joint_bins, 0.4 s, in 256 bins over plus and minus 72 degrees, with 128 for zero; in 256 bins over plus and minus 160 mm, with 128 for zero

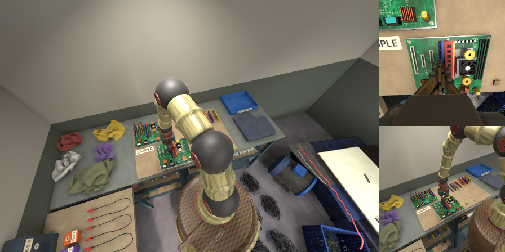R joints 7 25 46 91 0 18 14, 516 -55 71, 0 0 -100, -36 -93 0, 0. Torso joints 412. Base. Camera 34 145 1045, 46 -37 -81, -63 -78 0

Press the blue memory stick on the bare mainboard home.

128 126 128 129 128 129 128 0 128 128 128 128
